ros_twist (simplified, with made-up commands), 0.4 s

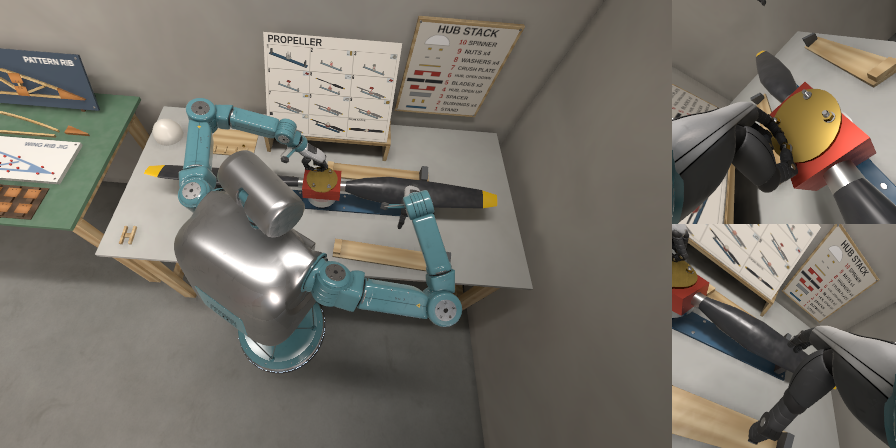R 451 -289 293, 0 0 -100, 97 26 0, 96, tips 15 -22 118, 21 115 118, 4 117 120. L 489 104 170, 0 2 -100, -53 85 1, 0, tips 17 -35 106, 20 -57 108, 7 -43 65. Base. Camera -155 -367 1199, 42 23 -88, 55 -83 4

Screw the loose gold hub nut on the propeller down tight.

right_twist: {linear: {x: 0.000, y: 0.000, z: 0.000}, angular: {x: 0.00, y: 0.00, z: 0.00}}
right_gripper: {position: 0.096}
right_thumb: {thumb_x: 0.000, thumb_y: 0.000, thumb_z: 0.000}
right_index: {index_x: 0.000, index_y: 0.000, index_z: 0.000}
right_middle: {middle_x: 0.000, middle_y: 0.000, middle_z: 0.000}
left_twist: {linear: {x: 0.000, y: -0.005, z: 0.000}, angular: {x: -0.02, y: -0.01, z: -1.63}}
left_gripper: {position: 0.000}
left_thumb: {thumb_x: 0.000, thumb_y: 0.000, thumb_z: 0.000}
left_index: {index_x: 0.000, index_y: 0.000, index_z: 0.000}
left_middle: {middle_x: 0.000, middle_y: -0.001, middle_z: -0.003}
cmd_vel: {linear: {x: 0.000, y: 0.000}, angular: {z: 0.000}}
